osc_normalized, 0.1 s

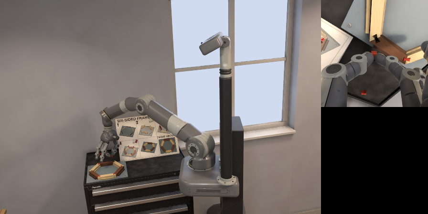R 674 -391 79, 2 2 -100, 65 76 3, 1, tips 0 -14 176, 30 94 176, 0 10 178, -30 94 177. Base. Camera 15 1476 1007, 15 -94 -30, -99 -13 -7

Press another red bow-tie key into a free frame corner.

[-0.005, 0.015, -0.002, -0.001, 0.000, 0.099, 1.00, 0.000, 0.000, 0.000, 0.000, 0.000, 0.000, 0.000, 0.000, 0.000, 0.000, 0.000, 0.000, 0.000, 0.000, 0.000]
